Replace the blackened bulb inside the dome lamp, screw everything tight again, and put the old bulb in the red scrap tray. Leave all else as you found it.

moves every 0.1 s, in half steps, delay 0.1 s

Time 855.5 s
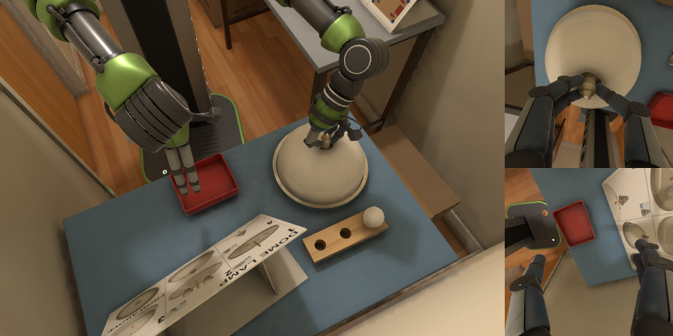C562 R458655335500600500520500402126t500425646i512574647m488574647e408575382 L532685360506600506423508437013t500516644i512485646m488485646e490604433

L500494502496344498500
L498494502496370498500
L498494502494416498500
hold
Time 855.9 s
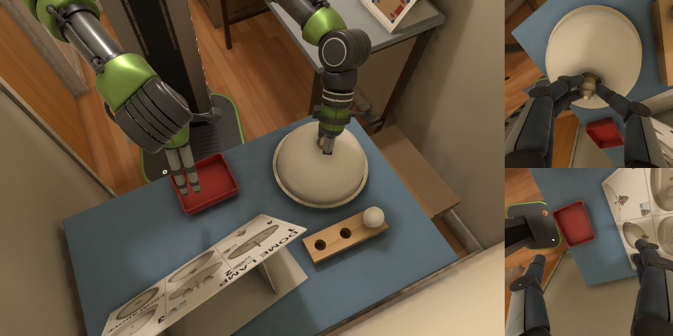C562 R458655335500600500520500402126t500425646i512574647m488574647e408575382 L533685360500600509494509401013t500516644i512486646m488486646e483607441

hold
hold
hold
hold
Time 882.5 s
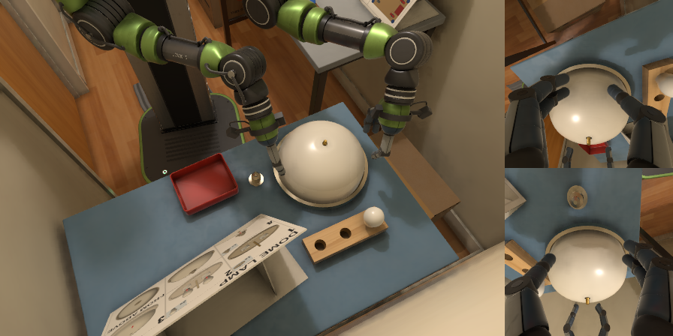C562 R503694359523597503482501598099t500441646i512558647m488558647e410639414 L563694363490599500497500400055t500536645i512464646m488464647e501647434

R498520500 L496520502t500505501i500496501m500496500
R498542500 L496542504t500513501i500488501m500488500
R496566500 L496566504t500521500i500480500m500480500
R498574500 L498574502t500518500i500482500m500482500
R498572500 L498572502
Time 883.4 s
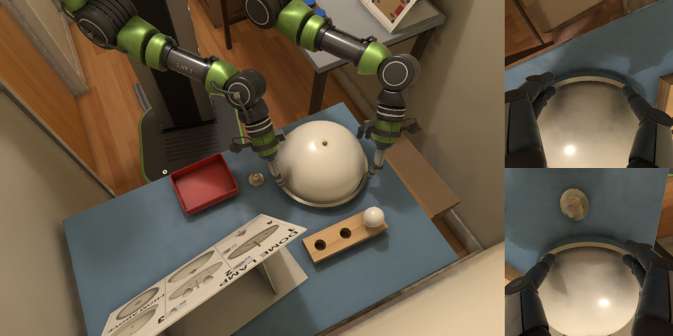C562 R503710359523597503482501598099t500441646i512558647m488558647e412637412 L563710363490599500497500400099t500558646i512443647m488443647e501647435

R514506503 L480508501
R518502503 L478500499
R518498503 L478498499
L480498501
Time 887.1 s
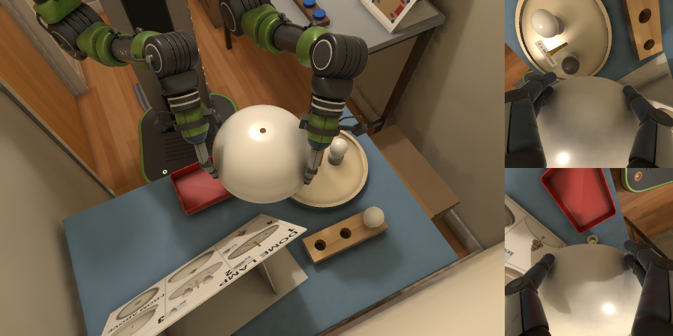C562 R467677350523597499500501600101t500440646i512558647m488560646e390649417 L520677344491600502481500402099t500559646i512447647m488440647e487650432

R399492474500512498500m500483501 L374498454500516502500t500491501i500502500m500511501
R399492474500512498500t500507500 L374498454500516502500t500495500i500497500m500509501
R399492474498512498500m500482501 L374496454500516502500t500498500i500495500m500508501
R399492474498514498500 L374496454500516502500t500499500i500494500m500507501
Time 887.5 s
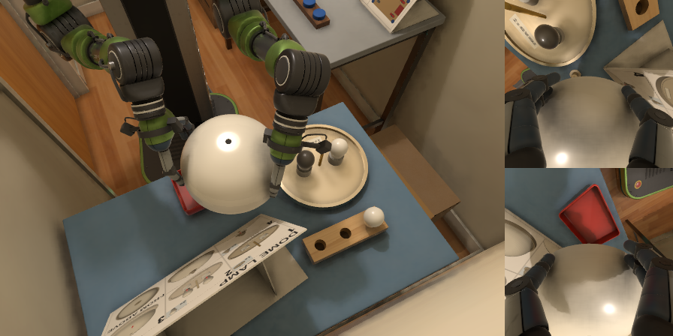C562 R450677346523597498506501600101t500440645i512558647m488560646e381652420 L502677337492600502475500403097t500558646i512450647m488439646e482650429

R399492472498514498500t500507501 L374496454500516504500t500499501i500495500m500506501
R401494472498514498500m500482501 L374496454500516504500t500499501i500496500m500505501
R401494472498512498500m500481501 L374496454500516504500t500499501m500504501
R401494472498512498500 L374496454500516502500t500496501i500499500m500505501
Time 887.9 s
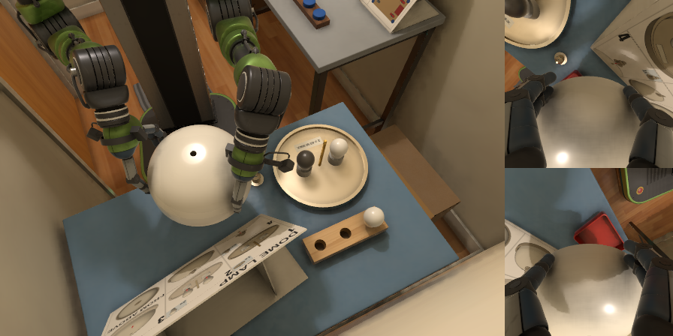C562 R433677341522597496514501599101t500440645i512558647m488559646e373654423 L485677329491600503468500405101t500561646i512445647m488440647e478649425

R401492472498512498500 L374496454500516502500t500492501i500503500m500508501
R403492471498512498500t500508502 L374496454500516502500t500488501i500507500m500512501
R401494470498512498500 L374496454500516502500t500485501i500509500m500515501
R403498469498514498500m500481502 L374500454500516502500t500488501i500506500m500513501
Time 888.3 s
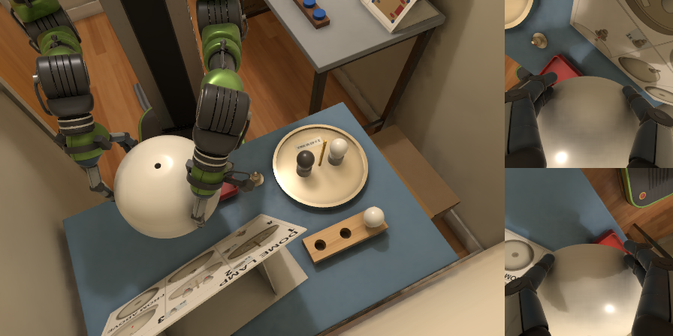C562 R416677337522597495520501598101t500440645i512558647m488559646e368655426 L467677321492600504461500408098t500559646i512448647m488440647e473647419

R405506469498514498500m500480502 L376506456500516502500t500491501i500500501m500510501
R407518471498514498500 L378520458500516504500t500495501i500496500m500508501
R413534473498512498500t500508501 L384536460500516504500t500497501i500494500m500507501
R425554477498512498500m500479501 L397556466500514504500t500498500i500495499m500506500
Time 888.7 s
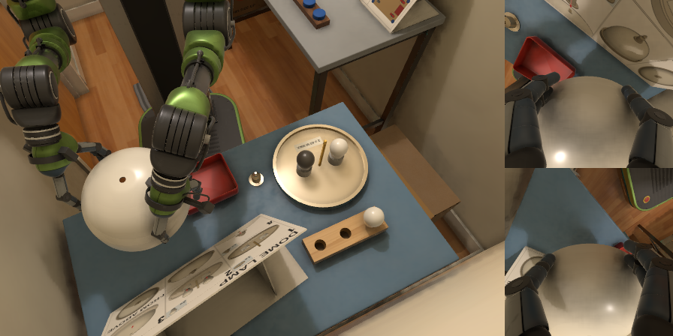C562 R400679332522597493527501596101t500441646i512558647m488560646e365656429 L450680312492600505455501411097t500558646i512450648m488439646e467643411

R439572480498510498500m500479501 L411574473498512502500t500499500i500495499m500504500
R455586484498508500500m500479501 L431590482498510502500m500505501
R472596489 L448598490m500504501
R488604492m500478501 L466606497500506504500t500499500
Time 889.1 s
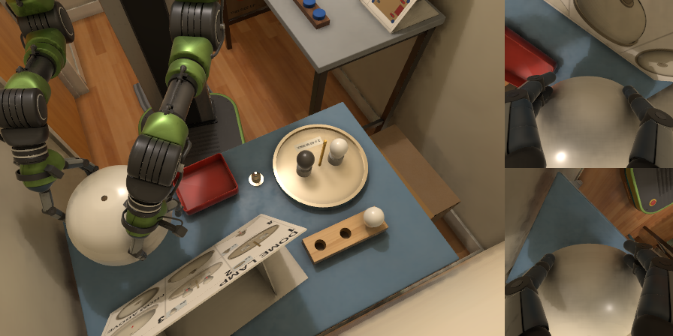C562 R389691329521597492532500595100t500440646i512558647m488559646e363656432 L438692307493600505450500413101t500560646i512445647m488439646e462639406

R498604496 L478606503i500499500
R504592496 L484594507t500498500
R508574498t500509501 L488578508
R508556498 L488558508t500497501i500501501m500505501
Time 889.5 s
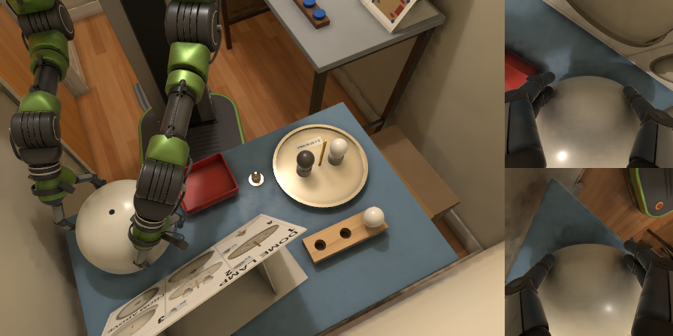C562 R387708329521598492533500594100t500440645i512558647m488559646e362656434 L436708306492600505449500414102t500560645i512444647m488439646e461637403

R510540498 L490544508i500501500
R510522498m500478501 L490526508
R508508498 L492512508t500494501i500502500m500507501
R502498498 L498508506t500492501i500503501m500509502
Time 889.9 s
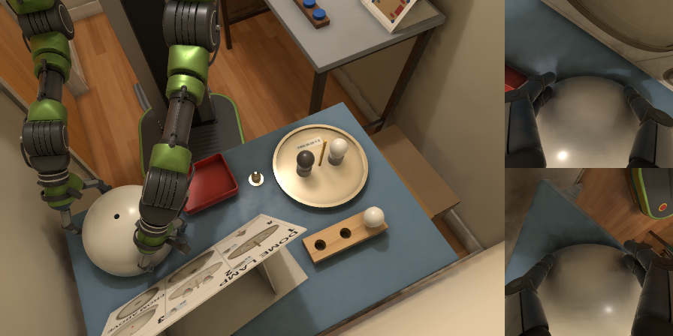C562 R387715329521598492533501594100t500440645i512558647m488558647e362656435 L435715306492600505449500414101t500560646i512445647m488438646e461635401

R496496502 L506506502t500493501
R488492504498500498500t500510501 L514504497t500494501i500502500m500508501
R484492507 L518502497t500496501i500500499
R488492506t500505501m500484500 L514498497i500498499m500503500
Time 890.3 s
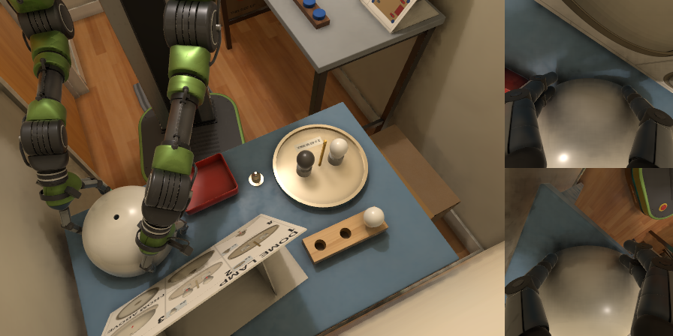C562 R386715330521597492533501594091t500446646i512558647m488550647e362656435 L436715306491599505448499414095t500557646i512448648m488443647e461634400

Rm500491500 Lt500497500i500499500m500502500
Rt500494499m500499500 Lt500503499i500495500m500497500
Rt500492499m500504500
Rm500507500
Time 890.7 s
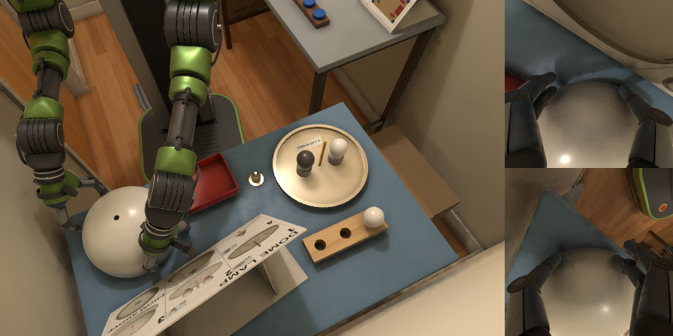C562 R385714330522597491533501594085t500447646i512558647m488541648e361656437 L438715305491599505448500414095t500556646i512445647m488445647e462634400

Rm500510500
R500498502m500512499
Rm500511499
L502498502
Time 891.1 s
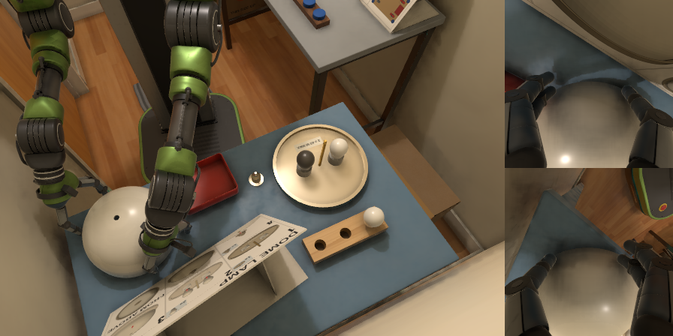C562 R385714330522597491533501594096t500441646i512558647m488552647e361656437 L438715305491599505448500414099t500559646i512443647m488443647e462634400

L504498504
hold
Rm500501500
hold
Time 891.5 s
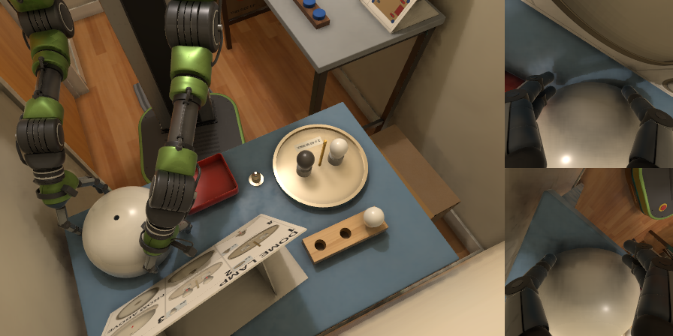C562 R385714330522597491533501594099t500441646i512558647m488557647e361656437 L438715305491599505448500415099t500559646i512442647m488443647e462634400

hold
R500488502 L502488502
R498480504 L502478500
R498480504
L502486502
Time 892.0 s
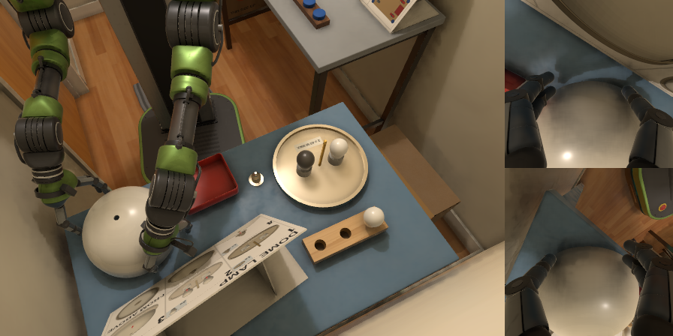C562 R385713330522597491533501594099t500441646i512558647m488558647e361656437 L438714305491599505448500415099t500559646i512442647m488443647e462635400

hold
hold
hold
R496478508496502504500 L500480502t500496500i500503500m500503500
R493456514492502508500 L500458502500502498500t500488500i500511500m500510500
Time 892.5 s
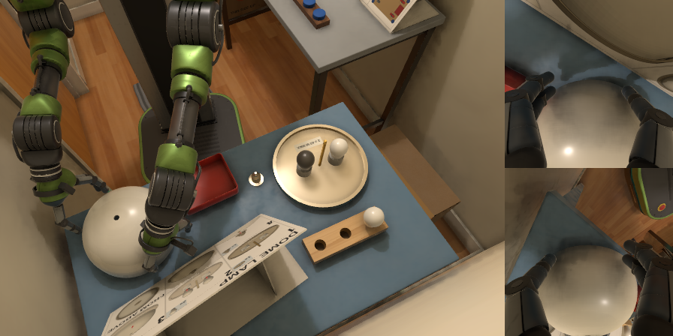C562 R384712331522597491533501594099t500441646i512558647m488558647e361656437 L439713305491599505448500415099t500559646i512442647m488443647e462635401

R496442508496500504500 L502424502506512492500t500488500m500510500
R504442498502498498500 L508398506515528481500t500488500i500511500m500511500
R506456492506498494500 L530386513527556465500t500488500i500511500m500511500
L559386524536580451500t500489500i500511500m500511500
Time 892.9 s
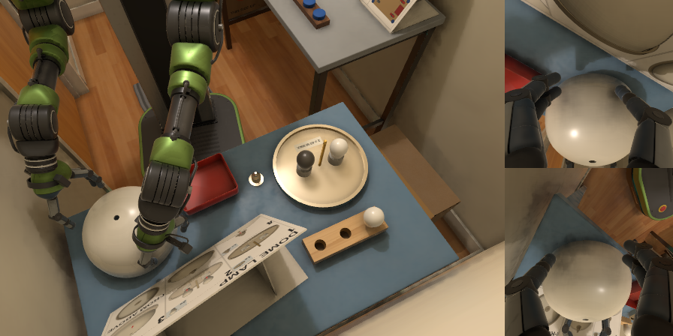C562 R384705332520597489533504594099t500441646i512558647m488558647e361656439 L439704305495600508444504418077t500547646i512453647m488452647e462635401

R502490498 L592404541536596439500t500495500i500510500m500510500
L614422558530604435500t500496500i500505500m500505500
L629444573520608437500t500497499i500502499m500502499
L635464583512608444500t500490499i500505499m500505499
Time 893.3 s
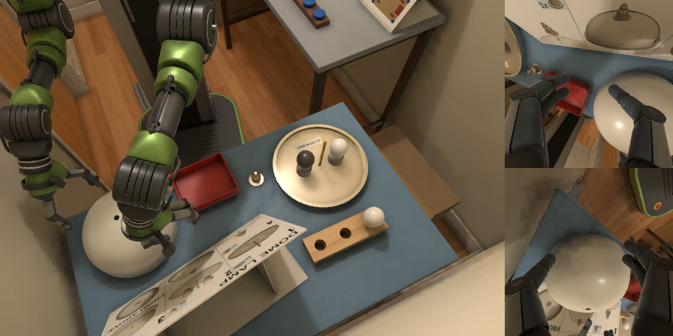C562 R384702330522597492533501594099t500441646i512558647m488558647e361656437 L451688310531593518419536454057t500538646i512464647m488464647e460629395

L637484593504610452500t500498500i500503500m500503500
L638502599499612460500t500501500i500501500m500501500
L638514605495614468500i500499500m500499500
L634524611493618476500
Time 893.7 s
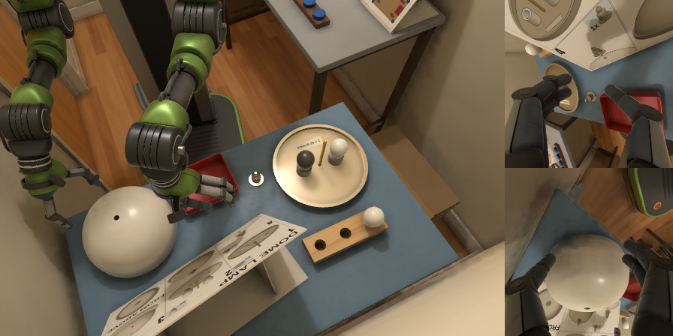C562 R384702331522597492533501594099t500441646i512558647m488558647e361656437 L473684323559580492420560505049t500533645i512467647m488467647e464643412

L630528615493622484500i500499500
L622532618498626492500
L616530614502626496500
L608526608508624500500
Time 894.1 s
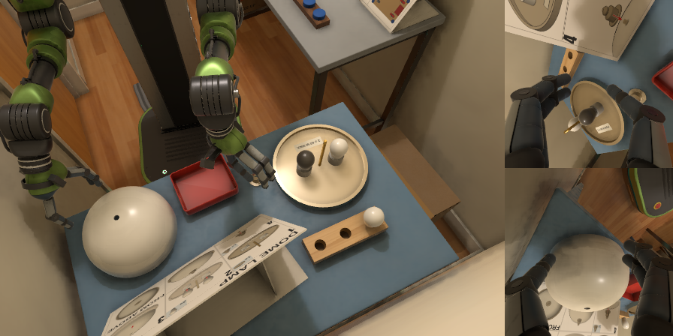C562 R385702331522597492533501594099t500441646i512558647m488558647e361656436 L494688339548574452444568548052t500535645i512466646m488466646e471654441

L606518600512624500500
L607510594516622497500
L609502584518618495500
L609492576518610493500
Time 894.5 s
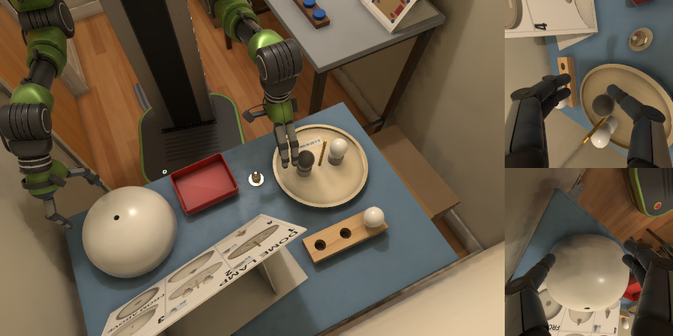C562 R385702331522597492533501594099t500441646i512558647m488558647e361656436 L511691355508576436488565575052t500535645i512466646m488466646e472656453

L590486561516588493500
L557488540510554496500
L527492519506526498500
hold
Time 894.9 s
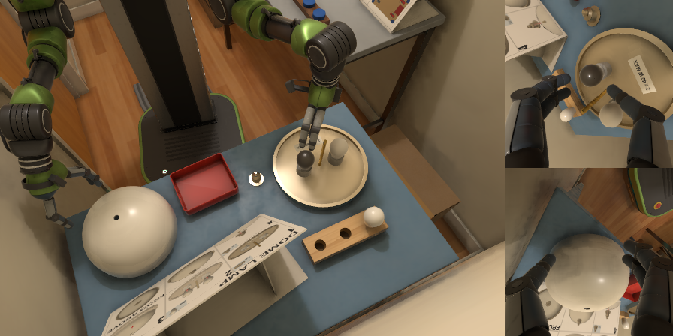C562 R385702331522597492533501594099t500441646i512558647m488558647e361656436 L525690365479581446530558576052t500535645i512466646m488466646e479655448

L502498502
hold
hold
hold
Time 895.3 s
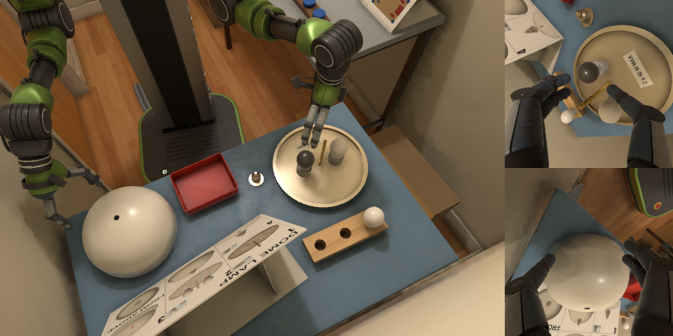C562 R385702331522597492533501594099t500441646i512558647m488558647e361656436 L526690366477582448533557575052t500535645i512466646m488466646e480655447

hold
L498498498
hold
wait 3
L492520488
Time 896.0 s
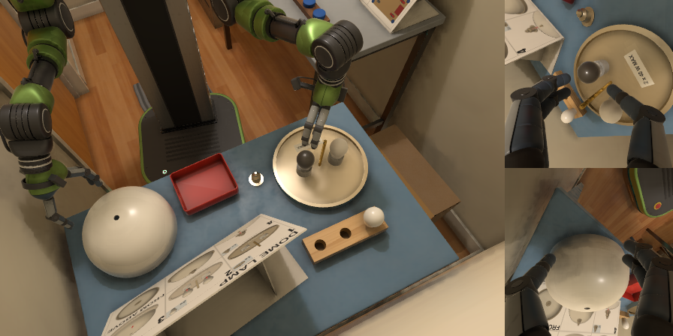C562 R385702331522597492533501594099t500441646i512558647m488558647e361656436 L526690365477582448533557575052t500535645i512466646m488466646e480655446

L483542475
L479556467
L481556467
L485546473
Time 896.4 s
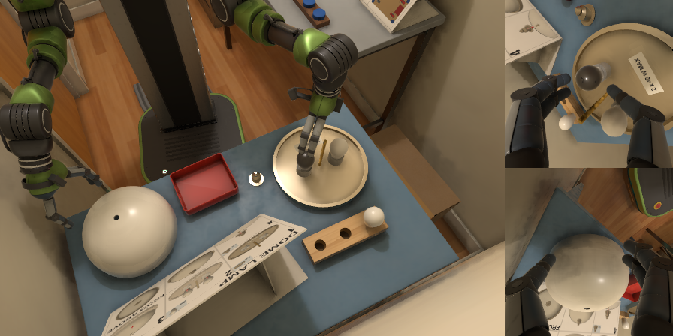C562 R385702331522597491533501594099t500441646i512558647m488558647e361656436 L524696362477582448533557575052t500535645i512466646m488466646e480654446

L487536478
L492524486
hold
hold
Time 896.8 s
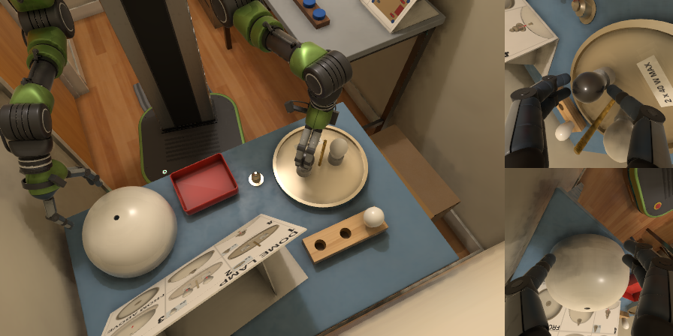C562 R385702331522597491533501594099t500441646i512558647m488558647e361656436 L523702358477582448533557575052t500535645i512466646m488466646e480654444

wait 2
Lt500492500i500508500m500508500
Lt500498500i500502500m500502500
Lt500489498i500509499m500509499
Lt500480494i500514496m500514496
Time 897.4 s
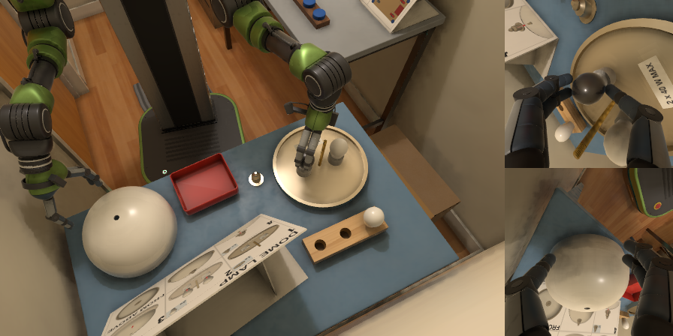C562 R385702331522597492533501594099t500441646i512558647m488558647e361656436 L522703358477582448533557575045t500532645i512470647m488470647e480654444

Lt500473490i500520494m500520494
Lt500475491
L496496502500476500500t500474491i500521494m500520494
L492494502500430500500
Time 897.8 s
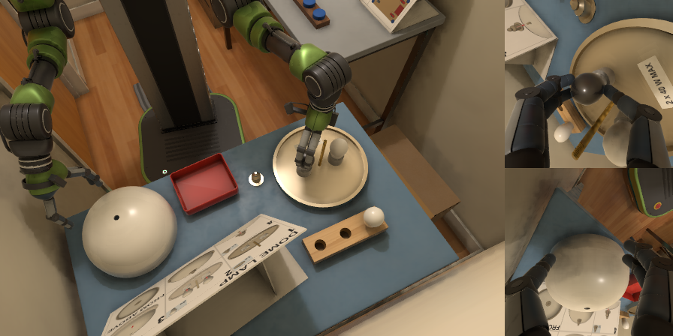C562 R385702331522597492533501594099t500441646i512558647m488558647e361656436 L523703358477582448533557575039t500529644i512472646m488472646e480654444

L488494502498388500500
L486494501498360500500
L486494501498350500500
L488494498498346500500
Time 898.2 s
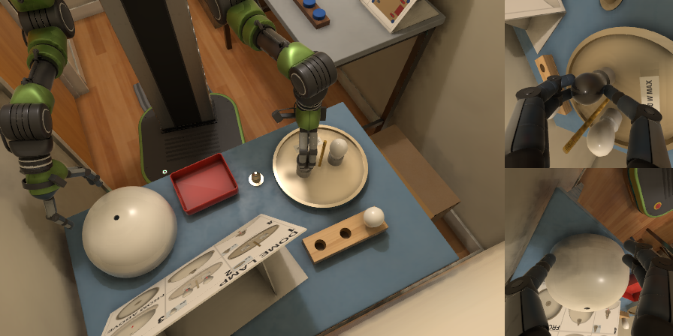C562 R385702331522597491533501594099t500441646i512558647m488558647e361656436 L522703357504582443495557582039t500529644i512473646m488473646e476655448

L488496498498344500500
L490496496498344500500
L492496494498344500500
L494496494498344500500
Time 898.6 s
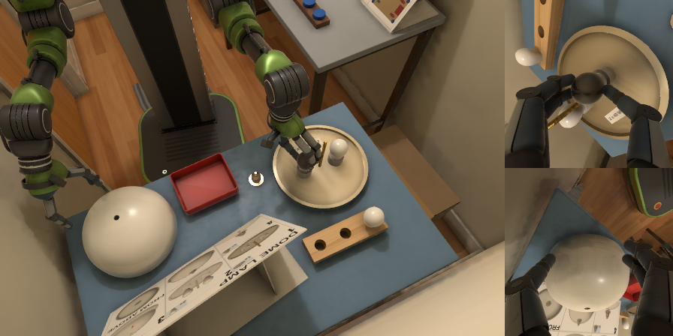C562 R385702331522597492533501594099t500441646i512558647m488558647e361656436 L521703357546582465435557550039t500529644i512473646m488473646e475655447

L496496492498344500500
L498496492498344500500
L502496494498344500500
L504496494500346500500
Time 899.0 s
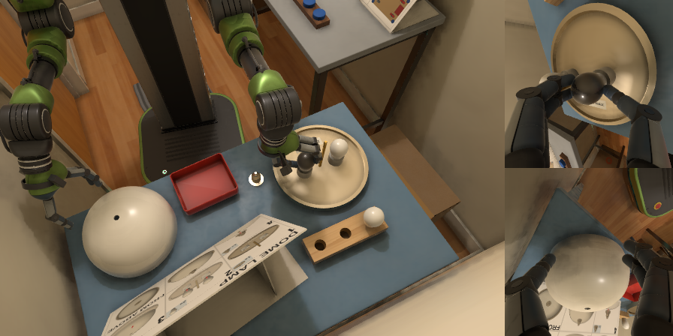C562 R385702330522597492533501594099t500441646i512558647m488558647e361656436 L521703356556582511419557484039t500529644i512473646m488473646e477652435

L506496496500346500500
L508496498500344498500
L508496500500370498500
L506496500500414498500
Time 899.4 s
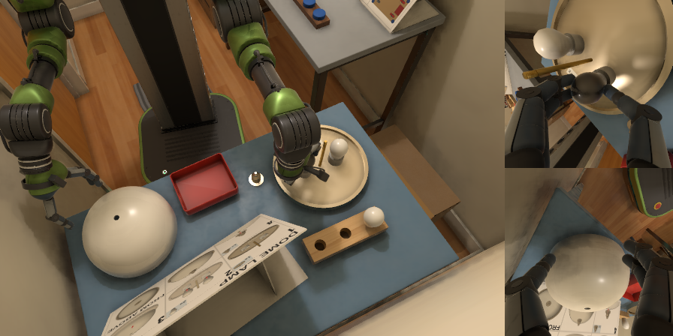C562 R385702330522597492533501594099t500441646i512558647m488558647e361656436 L522703355528582550458557429038t500529644i512473646m488473646e483647422

L502496502
hold
hold
hold
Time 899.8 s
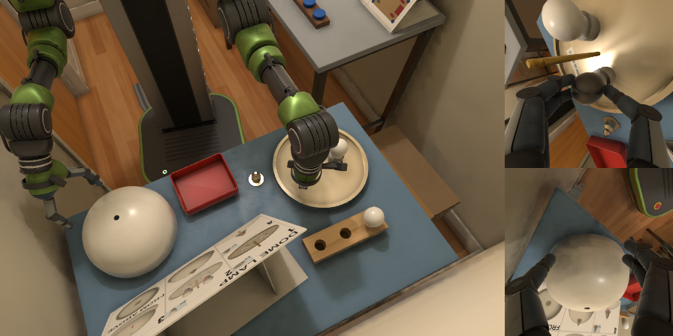C562 R385702331522597491533501594099t500441646i512558647m488558647e361656437 L522702355508582556487557419038t500529644i512473646m488473646e486645419

hold
Lt500487497i500511498m500510498
L498496504502502500500t500499500i500501500m500501500
Lt500501500i500499500m500499500
L498498504502510500500t500502500i500497500m500497500
L494498504500548500500t500503500i500496500m500496500
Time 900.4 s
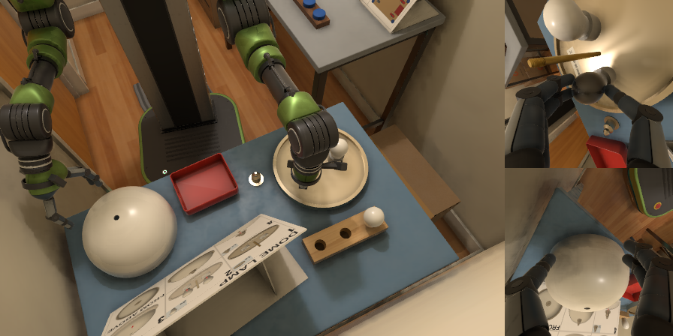C562 R385702331522597491533501594099t500441646i512558647m488558647e361656437 L522702355509582556487557419042t500531644i512471646m488472646e486645419

L492500506500592500500
L488500508500628500500
L488498510500644500500
L490498510500652500500
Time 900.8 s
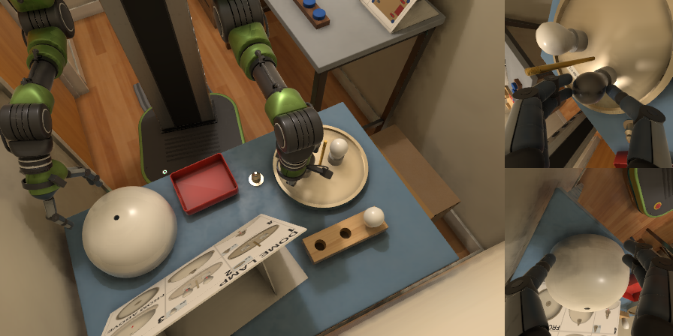C562 R385702331522597492533501594099t500441646i512558647m488558647e361656436 L522702356534582546451557434048t500534644i512468646m488469646e483647423

L492498510500654500500
L494498512500654500500
L498498512500654500500i500498500m500498500
L500500512500654500500t500501501m500497500
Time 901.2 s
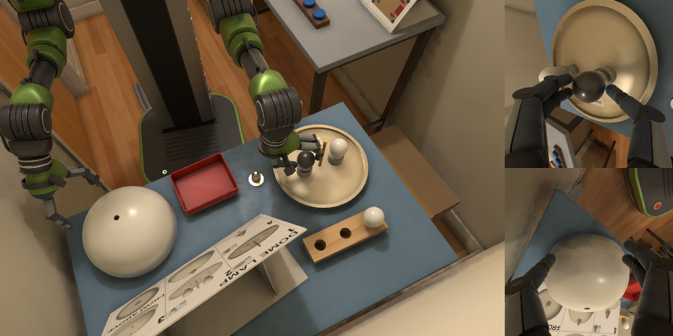C562 R385702331522597492533501594099t500441646i512558647m488558647e361656436 L521702357557582505418557493048t500534644i512468646m488469646e477653435

L502500512500656500500i500498500
L504500512500656500500t500501501
L504498510500656500500
L506498508500654498500
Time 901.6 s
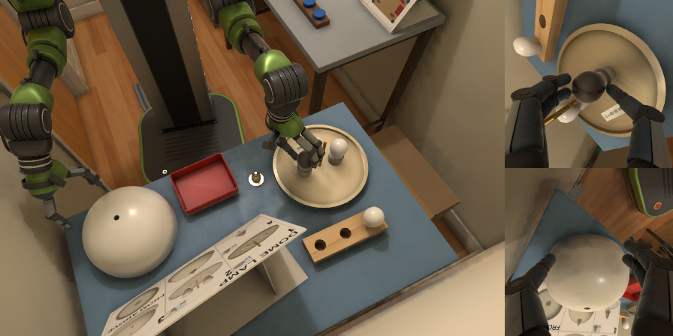C562 R385702331522597492533501594099t500441646i512558647m488558647e361656436 L522702357541582460441557557052t500535645i512466646m488466646e475655447

L506500508500656498500
L510500504500656498500
L510498504502648500500
L508498504502608500500
